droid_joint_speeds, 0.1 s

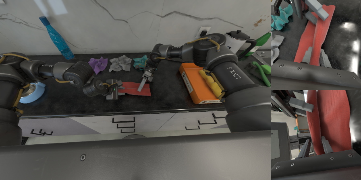R joints 89 13 -117 72 -51 70 86, 448 -46 35, -74 50 -45, 52 1 -85, 38. L joints 83 32 -97 133 -54 -38 79, 446 61 32, 39 -50 -77, -89 1 -45, 27. Torso joints 687. Base. Head -3 56. Camera 121 -4 521, 56 -3 -83, -5 -100 0

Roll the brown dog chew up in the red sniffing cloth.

[0.19, 0.26, 0.00, 0.57, 0.56, -0.52, 0.44, 0.65, 0.04, -0.01, 0.00, 0.01, -0.02, 0.02, 0.05, 0.79, -0.012, 0.000, 0.000, 0.00, 0.00, 0.00]
